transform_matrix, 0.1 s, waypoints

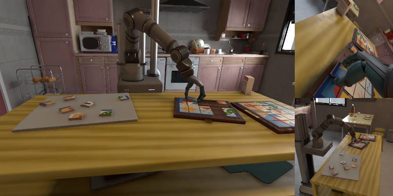R 445 270 847, -3 -14 -99, 29 95 -14, 42, tips 13 11 105, 18 65 105, 3 65 105. Base. Camera 1123 -36 1095, -93 12 -33, 12 99 2
matrix: -0.957 0.288 -0.033 0.445 0.290 0.947 -0.138 0.270 -0.008 -0.142 -0.990 0.847; gripper: 0.042; thumb: 0.013 0.011 0.105; index: 0.018 0.065 0.105; middle: 0.003 0.065 0.105
base: 0.000 0.000 0.000

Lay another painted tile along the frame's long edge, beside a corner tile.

matrix: -0.955 0.295 -0.045 0.445 0.298 0.944 -0.143 0.270 0.000 -0.149 -0.989 0.847; gripper: 0.043; thumb: 0.013 0.010 0.105; middle: 0.003 0.066 0.105
base: 0.000 0.001 0.000
